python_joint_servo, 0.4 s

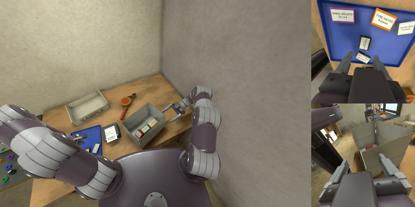R joints 20 67 22 63 -136 -94 22, 408 -152 167, -39 88 -28, 92 40 -4, 94. L joints 54 35 30 101 2 14 41, 267 466 108, 0 -2 -100, 99 13 -1, 64. Torso joints 791. Base. Camera 16 -9 868, 60 -8 -80, -13 -99 0
right.servo_j([0.352, 1.163, 0.392, 1.101, -2.381, -1.633, 0.385])
right.gripper.move(0.094)
left.servo_j([0.939, 0.619, 0.526, 1.761, 0.041, 0.252, 0.724])
left.gripper.move(0.064)
torso.move(0.791)
base.move(0.000, 0.000, 0.000)

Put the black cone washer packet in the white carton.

left.servo_j([0.976, 0.721, 0.529, 1.675, 0.024, 0.227, 0.685])
